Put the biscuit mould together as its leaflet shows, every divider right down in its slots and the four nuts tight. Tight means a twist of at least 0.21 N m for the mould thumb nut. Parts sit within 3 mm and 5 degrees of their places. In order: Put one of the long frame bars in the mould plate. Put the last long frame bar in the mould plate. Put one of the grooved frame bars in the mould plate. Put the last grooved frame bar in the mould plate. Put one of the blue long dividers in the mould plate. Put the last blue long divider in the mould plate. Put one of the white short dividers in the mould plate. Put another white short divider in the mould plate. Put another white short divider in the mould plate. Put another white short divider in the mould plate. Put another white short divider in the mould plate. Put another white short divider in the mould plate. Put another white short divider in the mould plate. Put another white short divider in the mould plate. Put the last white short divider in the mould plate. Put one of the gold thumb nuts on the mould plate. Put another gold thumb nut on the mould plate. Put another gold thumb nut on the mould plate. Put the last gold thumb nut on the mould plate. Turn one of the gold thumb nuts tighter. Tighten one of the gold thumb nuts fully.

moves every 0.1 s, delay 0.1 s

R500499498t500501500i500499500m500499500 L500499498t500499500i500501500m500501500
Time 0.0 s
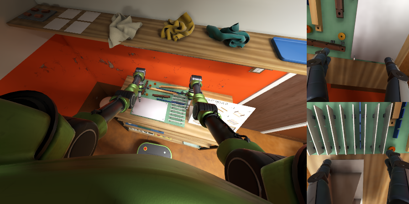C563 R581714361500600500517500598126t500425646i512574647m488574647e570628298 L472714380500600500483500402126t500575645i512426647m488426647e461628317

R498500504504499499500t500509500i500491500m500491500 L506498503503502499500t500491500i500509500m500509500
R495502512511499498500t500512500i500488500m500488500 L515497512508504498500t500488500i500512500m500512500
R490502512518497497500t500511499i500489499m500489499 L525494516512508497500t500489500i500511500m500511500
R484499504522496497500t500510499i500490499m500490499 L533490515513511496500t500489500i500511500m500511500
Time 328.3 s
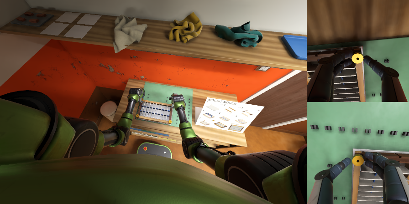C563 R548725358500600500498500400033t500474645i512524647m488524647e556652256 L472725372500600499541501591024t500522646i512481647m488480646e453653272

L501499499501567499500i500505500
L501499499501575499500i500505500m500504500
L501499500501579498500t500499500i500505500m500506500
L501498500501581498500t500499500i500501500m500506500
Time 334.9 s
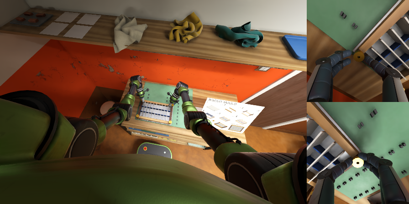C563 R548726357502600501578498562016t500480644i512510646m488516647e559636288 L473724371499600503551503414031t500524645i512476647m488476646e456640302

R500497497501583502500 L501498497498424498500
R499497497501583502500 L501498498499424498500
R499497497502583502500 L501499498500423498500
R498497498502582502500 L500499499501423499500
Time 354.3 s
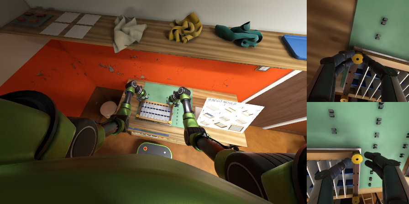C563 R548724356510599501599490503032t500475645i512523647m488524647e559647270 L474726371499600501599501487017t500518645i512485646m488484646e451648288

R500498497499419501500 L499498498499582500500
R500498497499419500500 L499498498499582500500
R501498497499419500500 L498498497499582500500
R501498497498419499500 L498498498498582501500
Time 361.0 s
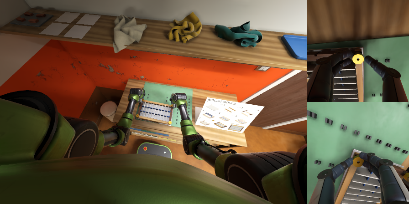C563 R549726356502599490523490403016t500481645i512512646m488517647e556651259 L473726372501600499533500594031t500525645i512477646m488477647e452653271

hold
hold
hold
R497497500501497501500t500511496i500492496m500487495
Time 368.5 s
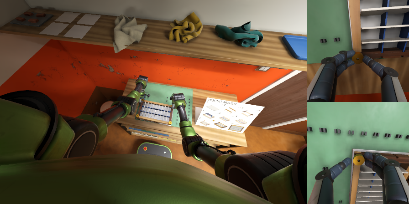C563 R549725355500600491498491400031t500476645i512523647m488524647e556651257 L474726371501600501459501409016t500519644i512485647m488487646e463633310

L499497497500542501500
L499497497500542502500
L499497497500542502500t500479491m500521490
L499497497500542502500
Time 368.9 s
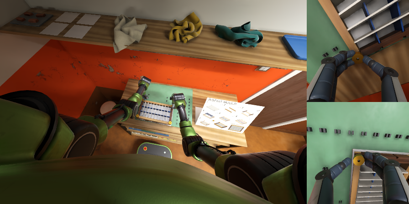C563 R549725355500600491498491400031t500476645i512523647m488524647e556651257 L474726371502600500424501435016t500519644i512485647m488487646e464636306

L499497497500542501500
L499497498501542501500
L499497498501542501500
L499497498501542501500
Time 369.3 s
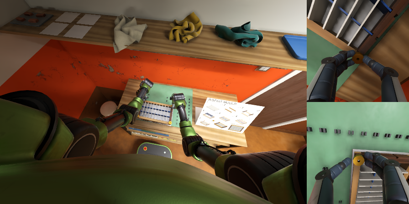C563 R549725355500600491498491400031t500476645i512523647m488524647e556651257 L474726371501600499405501468016t500519644i512485647m488487646e465641299

L499497498501542501500
L499497499501542501500
L499497499501542501500
L499497499501542501500
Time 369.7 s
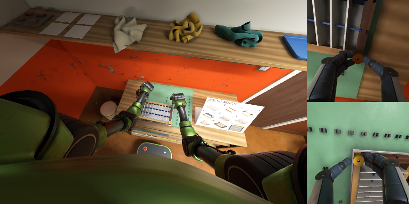C563 R549725355500600491498491400031t500476645i512523647m488524647e556651257 L474726371501600499401502517016t500519644i512485647m488487646e463645291

L499497499502542501500
L499497499502542501500
L499497500502542501500
L499497500502542501500
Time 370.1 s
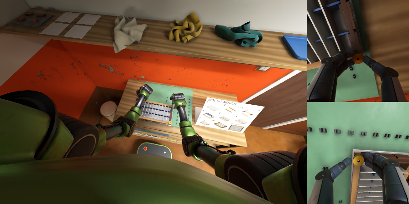C563 R549725356500600491498491400031t500476645i512523647m488524647e556651258 L474727371501600499418501557016t500519644i512485647m488488646e460649283

L499497500502542500500
L499497500502542500500
L499497500502542500500
L499497501502542500500
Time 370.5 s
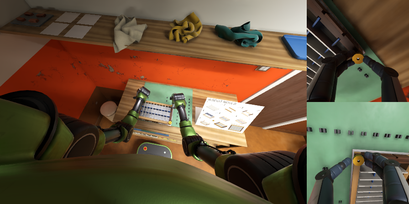C563 R549725356500600491498491400031t500476645i512523647m488524647e556651258 L474727371501600499450501587016t500519645i512485647m488488646e457651276

L499497501502537500500
L499497501502526500500
hold
hold
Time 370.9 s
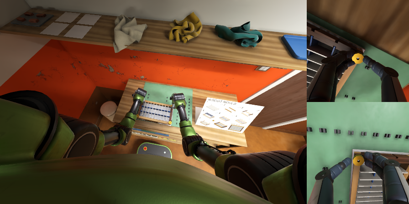C563 R549725356500600491498491400031t500476645i512523647m488524647e556651258 L474727371501600499483501599016t500519644i512485647m488488646e455652273

hold
hold
L500499499500500500500
hold
hold
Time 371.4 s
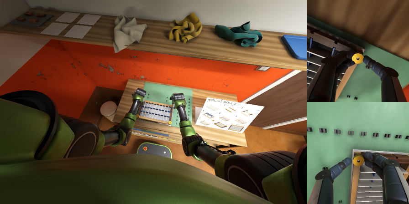C563 R549725356500600491498491400031t500476645i512523647m488524647e556651258 L474727371501600499486501599016t500519644i512485647m488488646e455652272

hold
L499499499
hold
R499500499
R498500498 Lt500479491m500521489
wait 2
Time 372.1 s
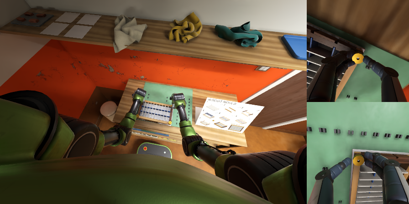C563 R549725356500600491499491400031t500476645i512523647m488524647e556651258 L474727371501600499485501599016t500519644i512485647m488489646e455652272

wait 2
R500499500500503500500t500505500i500494499m500494499
R500498500500509500500
R500498499500527500500t500505500i500495500m500494500
R501499498500545500500t500505500i500496500m500495500
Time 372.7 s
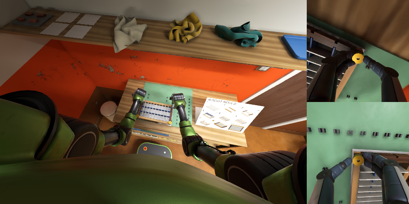C563 R549725356500600491496491400024t500479645i512520646m488520647e556651258 L474727371501600499485501599016t500519645i512485647m488489646e455652272

R501499498500562500500t500499500i500496500m500501500
R501500498500571500500i500495500m500501500
R502499498501573499500t500508497i500496499m500494498
R501499499501570499500t500520492i500491496m500486495
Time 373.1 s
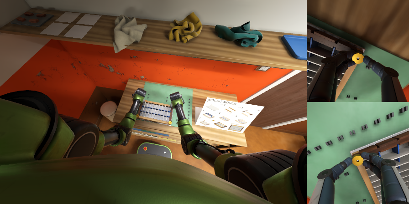C563 R549725355494599492446490417022t500478646i512515646m488519647e554650261 L474727371501600499485501599016t500519645i512485647m488489646e455652272

R501498500501562498500t500528487i500485493m500480492
R500498500501553499500t500525488i500485493m500479491
R500498500500547499500t500523489m500478491
R500497500500544499500i500485493
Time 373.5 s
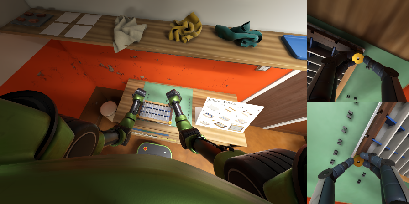C563 R549726355491600497407491464016t500483644i512514646m488518646e552648268 L474727371501600499485501599016t500519645i512485647m488489646e455652272

R500497501500543500500t500522490
R500497501500542500500
R500497501500542500500
R500497501500542500500
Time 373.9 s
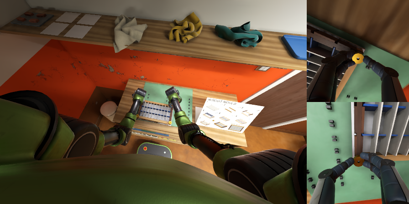C563 R549726354491600501402491515016t500483644i512514646m488518647e551645274 L474727371501600499485501599016t500519645i512485647m488489646e455652272

R501498501500542500500
R501498501500542500500
R501497500500542500500
R501497500500542500500
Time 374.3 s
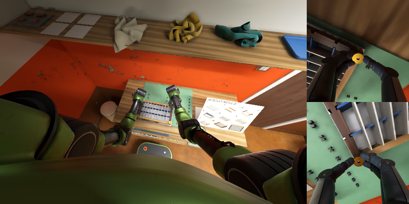C563 R549726354493600505417491556016t500483644i512514646m488518647e551642280 L474727371501600499485501599016t500519645i512485647m488489646e455652272

R502498500500542500500
R502498500500542501500
R502497500500542501500
R502498500500542501500
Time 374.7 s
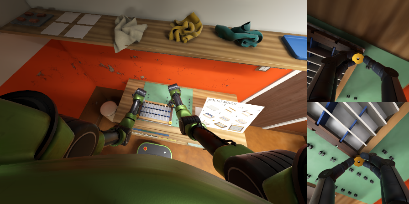C563 R549726354496600508449491585016t500483644i512514646m488518647e552640284 L475727371501600499485501599016t500519644i512485647m488489646e455652272

R502498500500542500500i500484493m500477490
R502498499500542500500
R502498499500542501500
R502498499500543501500
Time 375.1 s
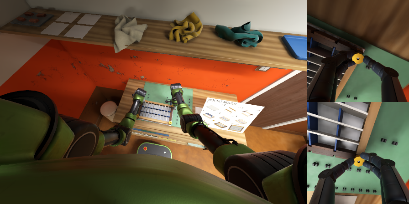C563 R548726354500600509490491599016t500483644i512514646m488518647e554638286 L475727371501600499485501599016t500519644i512485647m488489646e455652272

R502498499500543501500
R502498499500543501500
R502498498500542501500
R502498498500542501500 Lt500480492
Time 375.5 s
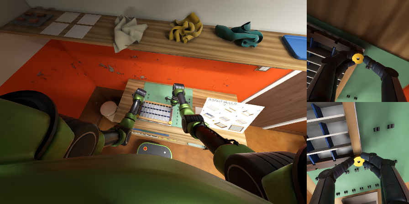C563 R548726355504600509533491594016t500483644i512514646m488518647e556639285 L475727371501600499485501599016t500519644i512485647m488489646e455652272

R502498498500542501500
R502498498500543501500
R502498498500543501500
R502498498500543501500
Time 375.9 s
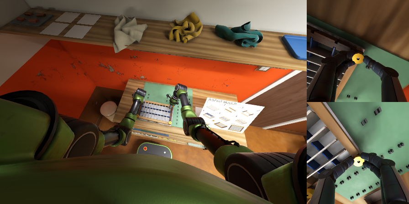C563 R548726355507600506570491571016t500483644i512514646m488518647e558641281 L474727371501600499485501599016t500519645i512485647m488489646e455652271

R501498498500543501500
R501498498501543501500
R501498498501537501500
R501498498501529501500t500522490i500487494m500476489
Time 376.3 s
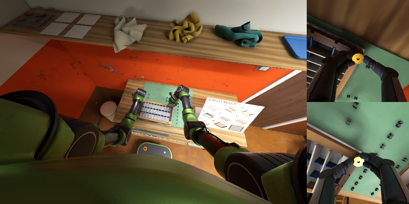C563 R548726355509600502593491535015t500483644i512513645m488518647e559644276 L474727371501600499485501599016t500519645i512485647m488489646e455652271

R500498498501522501500
R500498498501517500500
R500498498501516500500
R500498498500515500500
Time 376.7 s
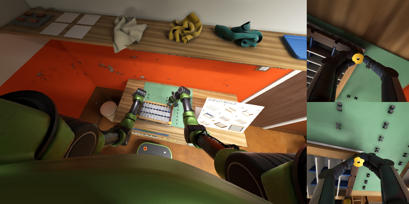C563 R548726355509600500599491509015t500483644i512512645m488519647e559646272 L474727371501600499485501599016t500519645i512485647m488489646e455652271

R500499499500500500500 L500499499500500500500
Lm500522488
hold
L499499499
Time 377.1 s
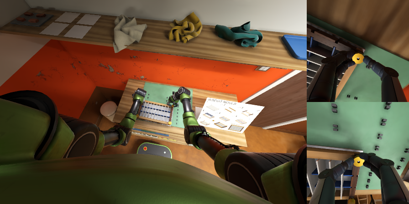C563 R548726355509600499600491503015t500483644i512512645m488519647e559646272 L475727371501600499485501599016t500520645i512485647m488489645e455652272

hold
Rt500519492i500490496m500476490 Lt500482493i500518492m500519490
Rt500509497i500495498m500489496 Lt500492497i500508497m500509496
Rt500499500i500501500m500501500 Lt500501500i500499500m500499500
Rt500499500i500502500m500502500 Lt500501500i500498500m500498500
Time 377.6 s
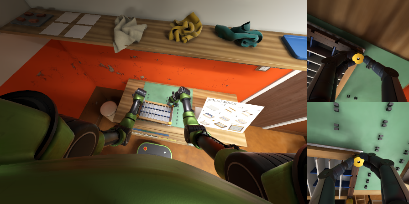C563 R548726355509600500599491505016t500482644i512512645m488519647e559646272 L475727371501600499485501599016t500520645i512485647m488489645e455652272

R499499499t500498500i500503500m500503500 Lt500502500i500497500m500497500
R499499499t500497500i500503500m500503500 Lt500503500i500497500m500497500
Rt500494500i500509500m500504500 Lt500506500i500491499m500490500
Ri500511501m500502500 Li500493499m500489500
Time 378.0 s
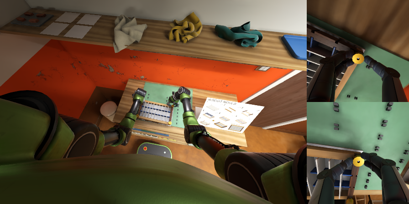C563 R548726355509600500599491505022t500480645i512515645m488522647e559646272 L474727371501600499485501599022t500523645i512482647m488485646e455652272

Rt500497501i500508501 Lt500501501i500495500
Ri500503501 Lm500497500
hold
L499498499500498500500t500499500m500501501
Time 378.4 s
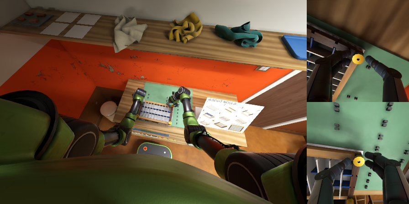C563 R548726355509600500599491505033t500474646i512525647m488524647e559646272 L474727371501600499485501599034t500526646i512475647m488475646e455652272

R500499499500499500500 L497496500500494501500
R500495499500486500500 L496494500500479501500
R500489499500467500500 L497493499500459500500
R500484499501449500500 L498493499500441500500
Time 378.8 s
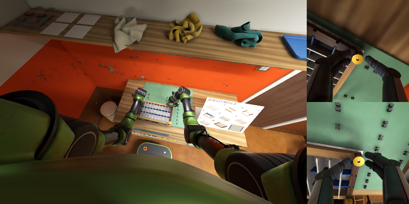C563 R548725355509600501599491511033t500474646i512524647m488524647e559646273 L474726371501600499475501597033t500526646i512475647m488476647e455652273

R500483498500437500500 L498494499501428500500
R500485498500434500500 L499495500501422501500
R500489499499437500500 L499496500501419502500
R499493499498438500500 L499497499500418502500
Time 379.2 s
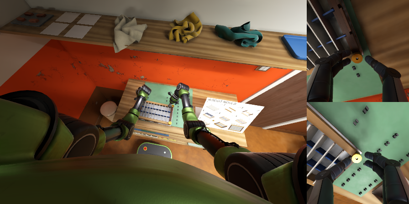C563 R548721355507599507573490567033t500474646i512524647m488524647e558643278 L473725371503600500417502556033t500526646i512475647m488476647e459650279

R499496499498436500500 L499498499499418502500
R499498500498433500500 L499498498499417501500
R499499500498430499500 L499498498498417501500
R499498499498429499500 L499497497498418501500
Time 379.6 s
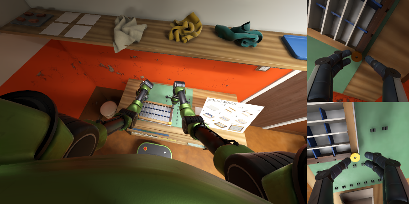C563 R548720356501600509515491598033t500474646i512524647m488524647e556640284 L473725371501600502404502473033t500526646i512475647m488476647e463644294

R499497498498428499500 L499497497498418500500i500501500
R499497498498428498500 L499496497498420499500
R499497498498428498500 L499494497498422499500
R500498498498428497500 L500491497498424499500
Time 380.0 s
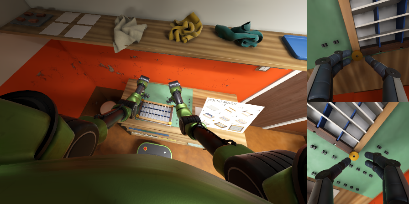C563 R548719356496600507443492582033t500474646i512524647m488524647e552639284 L473724371500600502458502409033t500526646i512476647m488476647e463637306

R500498499499427497500 L500487497498426498500
R500498499499427497500 L500487498499429498500
R500498499500427497500 L499489498499434498500
R500498499501428497500 L500493499499436499500
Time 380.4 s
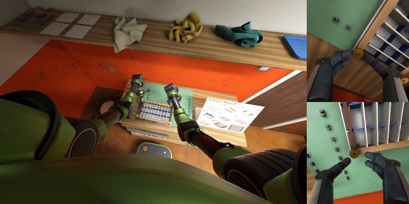C563 R548719356495600502402494519033t500474646i512524647m488524647e550644276 L473721371499600501533501406033t500526646i512476647m488476647e458638305

R500498499501428497500 L500495500500434499500
R501498499502428497500 L500497501500430499500
R501498499502428497500 L500497501500427499500
R501498499503429498500 L500497501500426498500
